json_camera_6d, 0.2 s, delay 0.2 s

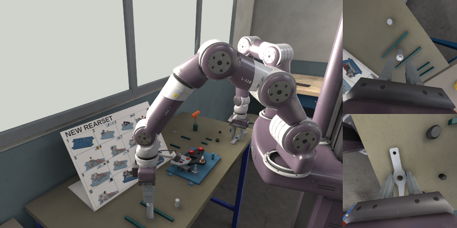R 370 132 1249, 0 92 39, -82 -22 52, 34. L -72 258 712, 0 92 38, 1 38 -92, 33. Base. Camera 623, 0 -92 -39
{"right": {"position": [0.370, 0.132, 1.249], "rotation": [-0.567, 0.322, -0.758, -0.823, -0.223, 0.522], "gripper": 0.034}, "left": {"position": [-0.072, 0.258, 0.712], "rotation": [1.000, -0.003, 0.010, 0.011, 0.385, -0.923], "gripper": 0.033}, "base": [0.000, 0.000, 0.000]}

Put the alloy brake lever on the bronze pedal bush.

{"right": {"position": [0.370, 0.128, 1.248], "rotation": [-0.567, 0.322, -0.758, -0.823, -0.222, 0.522], "gripper": 0.000}, "left": {"position": [-0.072, 0.258, 0.712], "rotation": [1.000, -0.003, 0.010, 0.011, 0.385, -0.923], "gripper": 0.033}, "base": [0.000, 0.000, 0.000]}
